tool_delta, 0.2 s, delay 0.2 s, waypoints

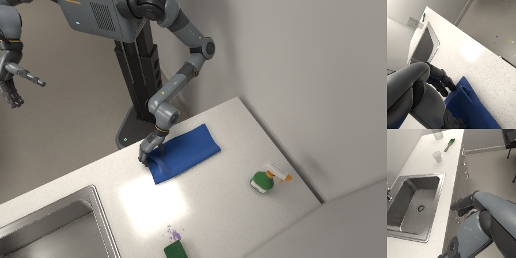R -517 627 465, 57 65 -51, -82 41 -40, 96, tips 17 -13 122, 29 106 124, 6 107 125, -18 107 121. L -145 954 386, 16 94 -30, 87 1 48, 52, tips 17 -12 123, 27 -81 125, 6 -81 124, -16 -81 121. Camera 1890, 2 88 48, 100 -3 0

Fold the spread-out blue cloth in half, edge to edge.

R499500500 L500500500500500500499t500500500i500500500m500500500r500501501
